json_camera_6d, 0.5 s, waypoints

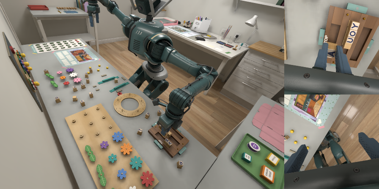R -379 -575 1046, -12 73 67, 10 -66 75, 110. L 107 169 601, -13 74 66, 77 -34 54, 17. Base. Camera 598, 13 -74 -66
{"right": {"position": [-0.379, -0.575, 1.046], "rotation": [-0.987, -0.158, -0.010, 0.098, -0.660, 0.745], "gripper": 0.110}, "left": {"position": [0.107, 0.169, 0.601], "rotation": [-0.628, -0.575, 0.524, 0.767, -0.343, 0.543], "gripper": 0.017}, "base": [0.000, 0.000, 0.000]}

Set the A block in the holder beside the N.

{"right": {"position": [-0.378, -0.575, 1.045], "rotation": [-0.987, -0.159, -0.011, 0.098, -0.660, 0.745], "gripper": 0.110}, "left": {"position": [0.107, 0.170, 0.601], "rotation": [-0.628, -0.576, 0.523, 0.767, -0.344, 0.542], "gripper": 0.010}, "base": [0.001, -0.003, 0.008]}
